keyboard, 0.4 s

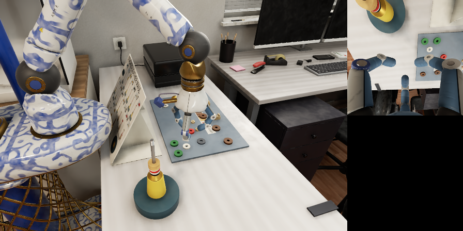R 46 414 507, 0 100 0, 30 1 95, 44, tips 0 -30 133, 26 15 132, -26 15 132. Base. Camera 607, -1 57 82, 100 1 0

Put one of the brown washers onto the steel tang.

> d56 f49 w51 q2 x1
